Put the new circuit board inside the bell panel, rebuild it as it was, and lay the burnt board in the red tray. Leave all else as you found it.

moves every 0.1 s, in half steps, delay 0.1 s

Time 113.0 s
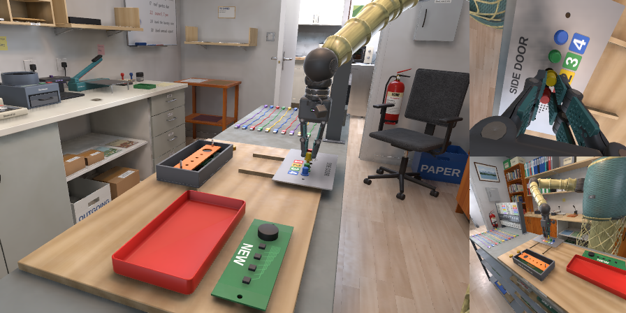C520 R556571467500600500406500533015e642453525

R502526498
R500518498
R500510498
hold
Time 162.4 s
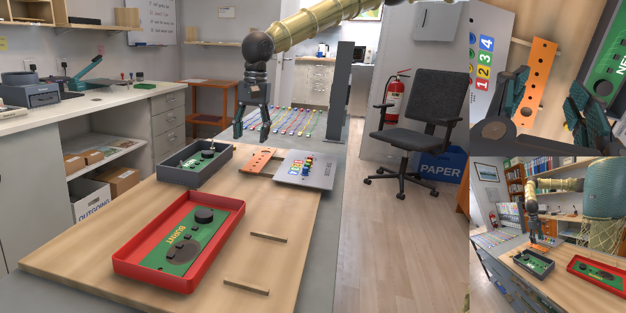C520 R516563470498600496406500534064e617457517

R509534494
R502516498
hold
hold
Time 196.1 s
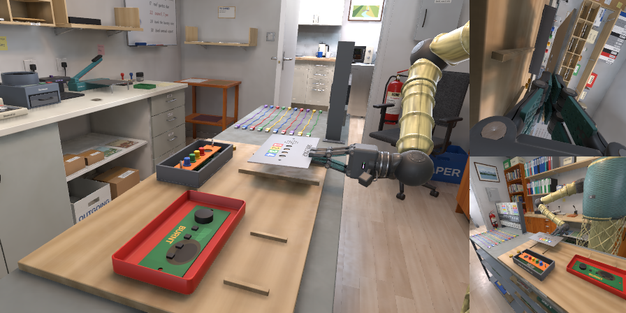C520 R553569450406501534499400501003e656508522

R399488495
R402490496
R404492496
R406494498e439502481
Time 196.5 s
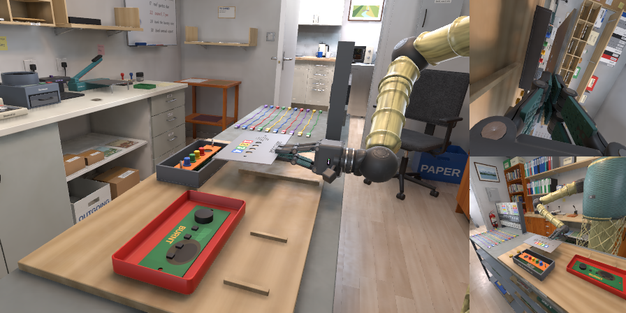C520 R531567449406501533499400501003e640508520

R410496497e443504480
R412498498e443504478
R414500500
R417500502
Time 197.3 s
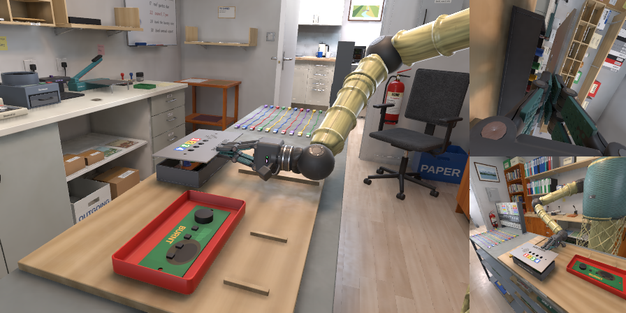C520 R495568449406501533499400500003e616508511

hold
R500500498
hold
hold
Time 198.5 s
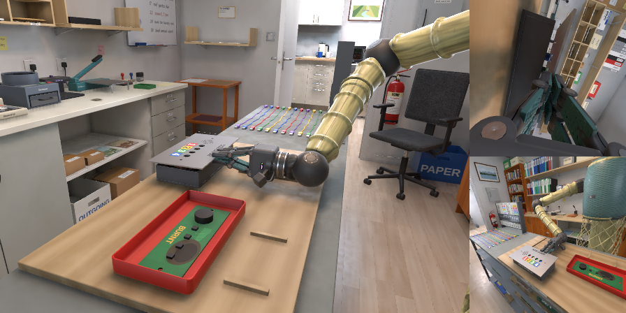C520 R494572450406500533500400500003e615510509

R500506498
hold
R500500500
hold
hold
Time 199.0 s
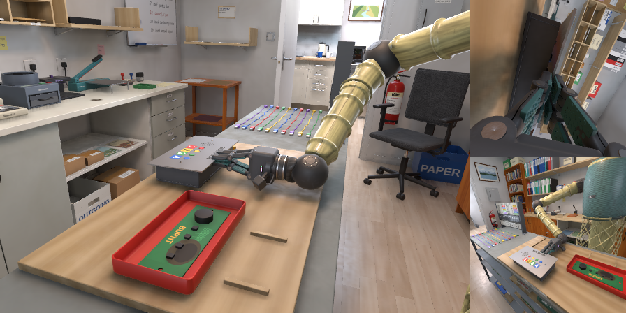C520 R494573449406500533500400500003e614511509

R500502500
R500506500
R502508498
R502508498
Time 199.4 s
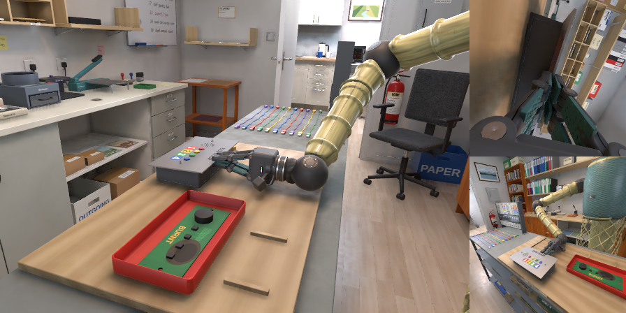C520 R494574450406500533500400500003e614511509

hold
R500502500502500500500
hold
hold
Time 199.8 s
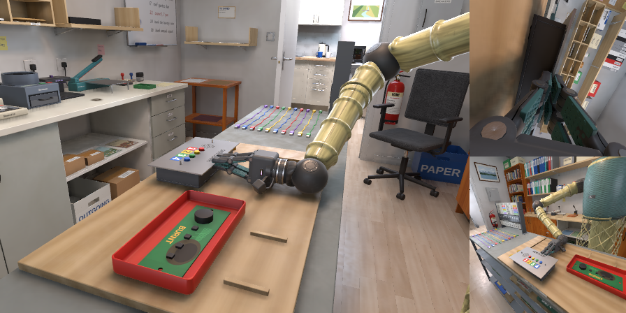C520 R494575449406499533501400500003e614512508

R500500500500500498532
hold
hold
hold
hold
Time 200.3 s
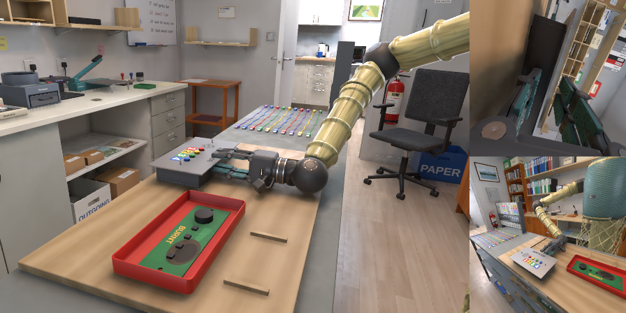C520 R494575449406500533500400500039e614512508

hold
R507500497
R523500492
R534492487e520504508
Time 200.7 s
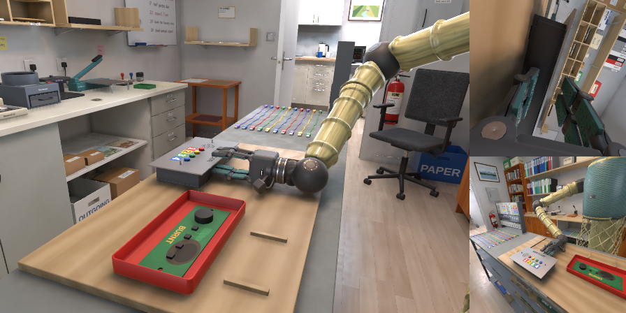C520 R494575449406500533500400500038e614512508

R534476487e523498512
R523456494500500498500
R509438504499500494500
R496440523495500487500
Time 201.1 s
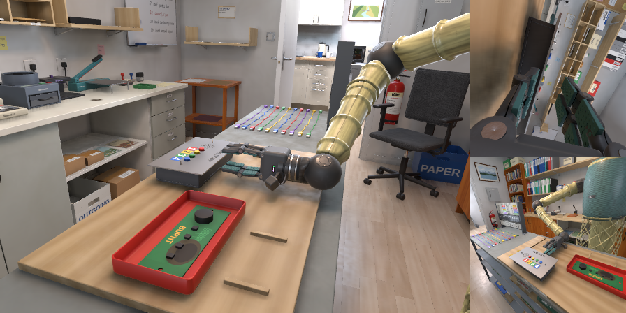C520 R501570447406501533499400500038e618511511

R492464544490500471500
R489484561486500460500
R487492572483500454500
R488498574482500450500
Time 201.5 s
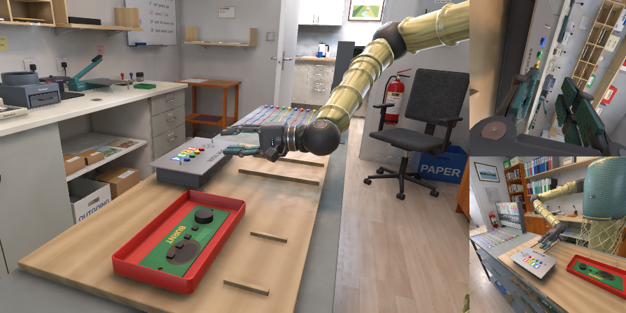C520 R500562456408521533481402507038e623495517

R490498575482500450500e511394516
R489498571482500450500
R491500571483500452500
R490498565485500454500
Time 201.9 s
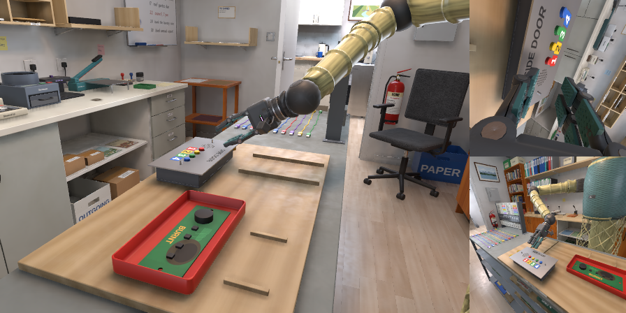C520 R497562472421555528448417518038e625472521

R491498559486500458500e463392477
R492496556486502460500e460402471
R494496554487502462500e462422471
R494496554487502464500e472456479
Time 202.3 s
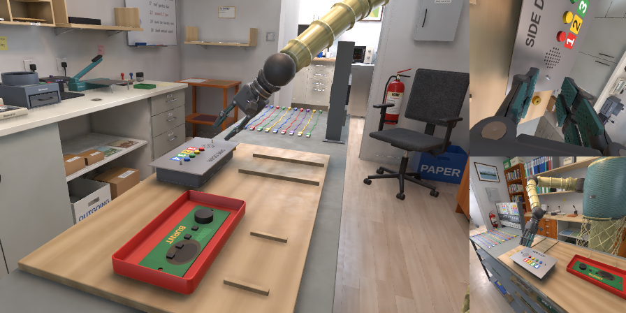C520 R495562485442579520425439526038e619450517

R494498552487502464500e482490489
R496502554486500460500e478512492
R501508557485500456500e469526490
R512520551485500456500e469534490
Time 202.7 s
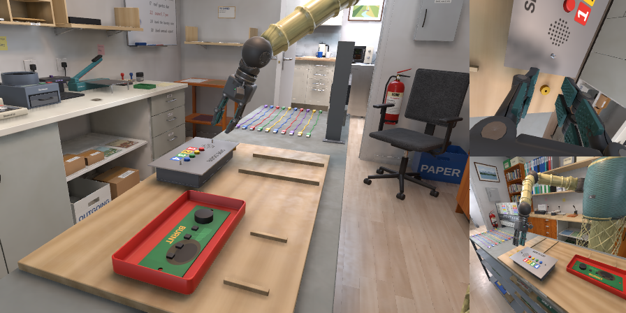C520 R494561497466593512412464531038e614446514

R529540537486500460500e470544491
R533542524488500468500e476538492
R529536515492500479500
R518520507498500488500
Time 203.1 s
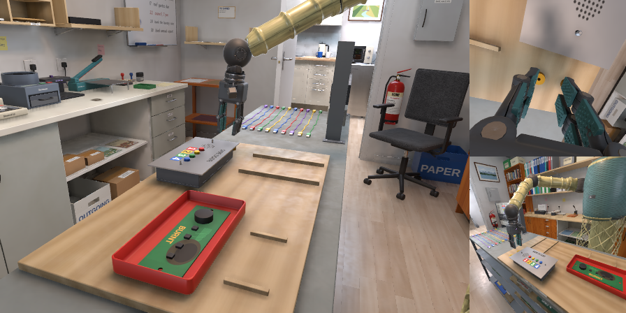C520 R499568506494600501406494533038e608454513

hold
hold
hold
R500502500
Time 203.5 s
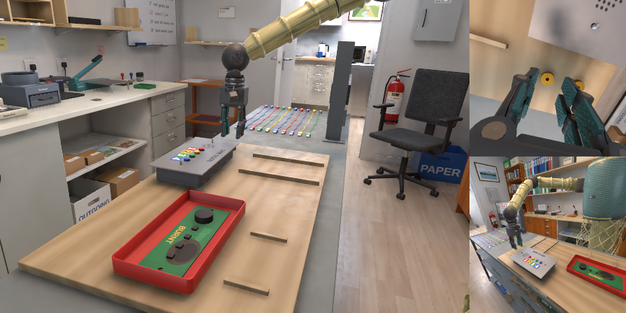C520 R501570507499600500406499533038e607456512

R500512500500500498500
R500524500
R500534500
R502538500
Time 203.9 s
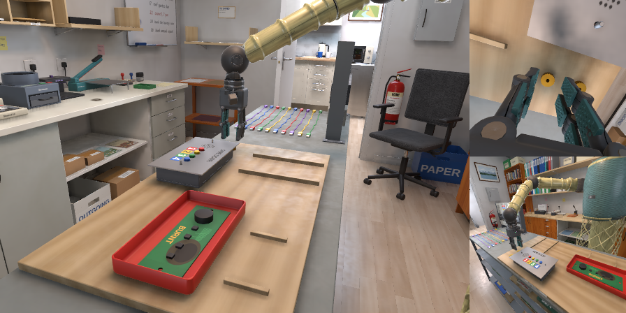C520 R501573507500600500406500533038e606458512

R502534500
R500524500500500500500
R500512500
hold
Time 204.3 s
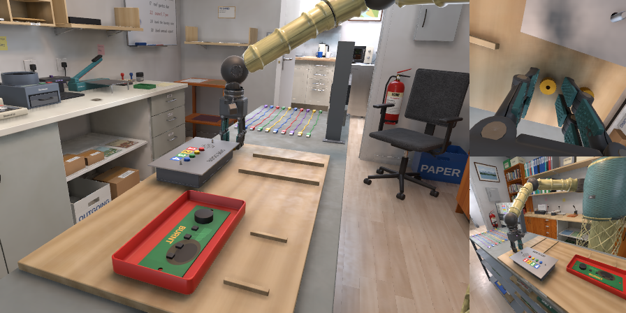C520 R501580507500600500406500533038e605462511

hold
R500500498500500500482
hold
R500500500
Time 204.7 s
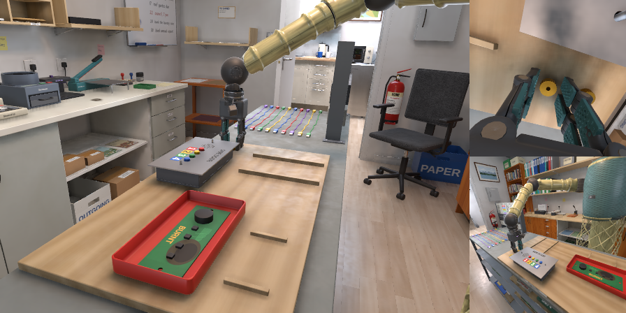C520 R501581507500600500406500533028e604462511

hold
R500498500500500500496
hold
hold
R500486500500486500500
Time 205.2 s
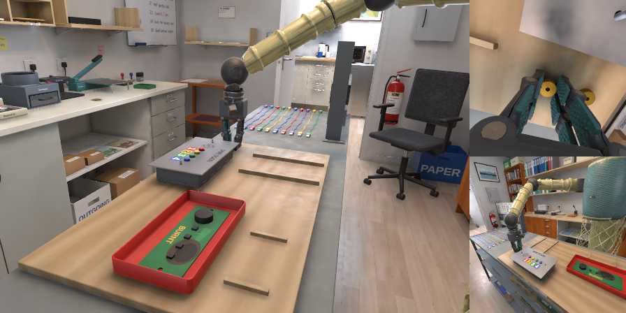C520 R501581507500600500406501533022e604462511

R500470500500468500500
R500448500500446500500
R500434498500428500500
R493428493500416500500
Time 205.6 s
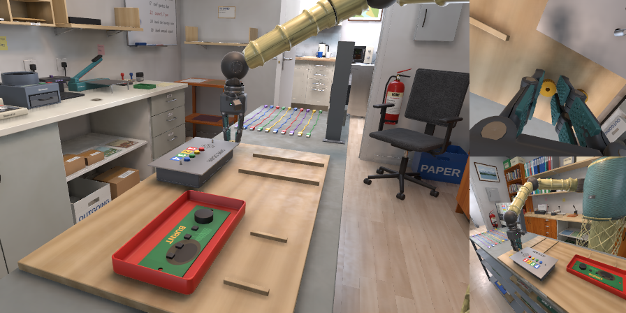C520 R501575507500600500401500510022e607460512

R487436484500410498500
R468458470500408498500
R449482455500406500500
R438496443500404500500
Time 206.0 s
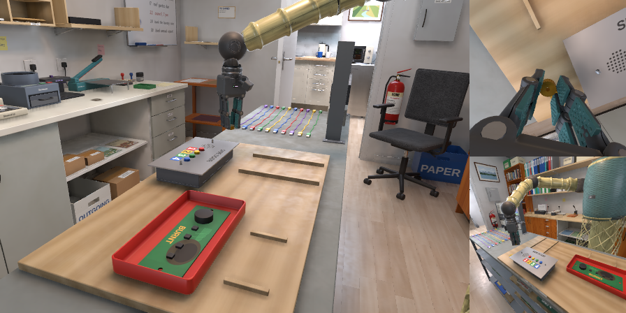C520 R498562504500600500415500447022e607456512

R438500441500406500500
R445500447500416500500
R453502458500430502500
R470514473500454502500
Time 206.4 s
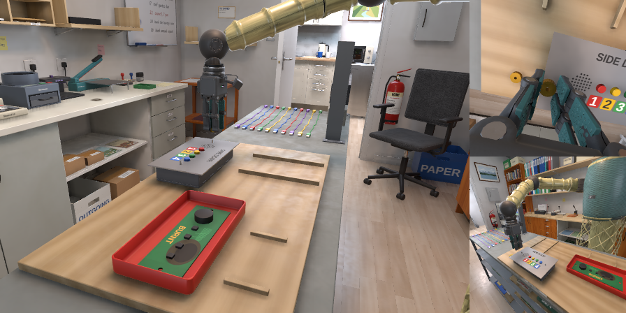C520 R485561492501600500467500406022e596460505

R485524485500478500500
R495516495500492500500
hold
hold
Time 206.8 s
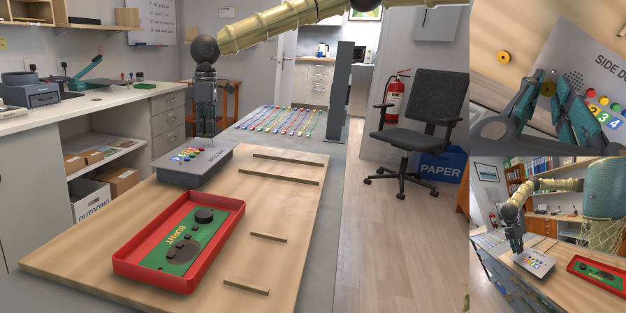C520 R480565489501600500489500401022e591464502

hold
R500500498
hold
R500500498
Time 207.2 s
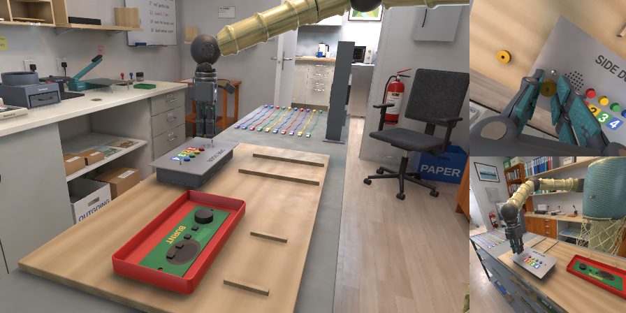C520 R481565489501600500489500401022e591464502

hold
hold
R509500496
R521500494500500502500
R525498493
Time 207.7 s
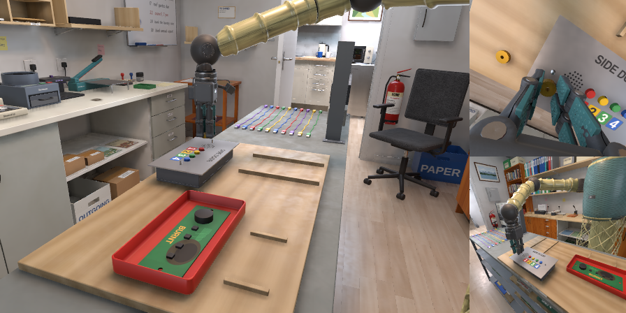C520 R481565488501600500489500401022e592464503

R523498494
R514502497
R504504499
R500506498
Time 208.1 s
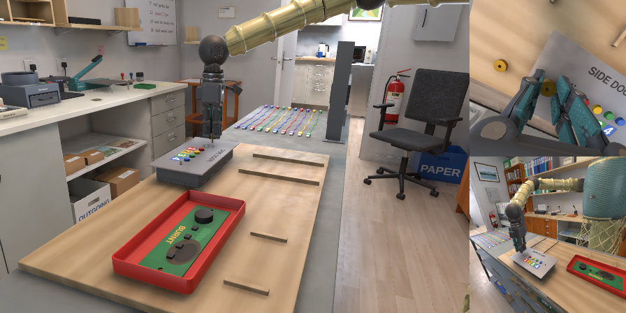C520 R486565487500600500489500401022e596462506

R500508498
R500510498
R500510500
hold
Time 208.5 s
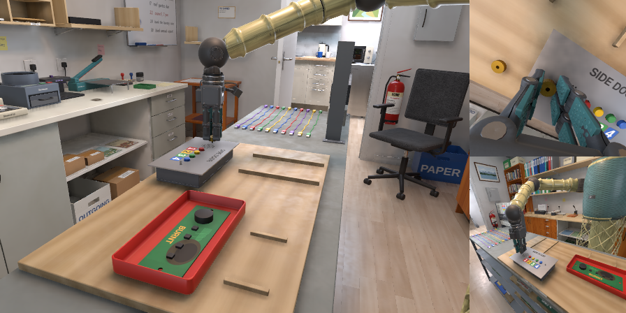C520 R486567487500600500489500401022e595463505

hold
hold
R500500498500506500500
R500500498500542500500
